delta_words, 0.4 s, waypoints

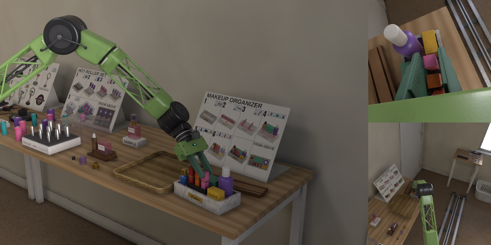R 79 637 1392, 49 70 -53, -73 0 -68, 28. Base. Camera 745, 0 31 95, 100 0 0

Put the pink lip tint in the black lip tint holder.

R left 7 up 60 away 8 B500500500
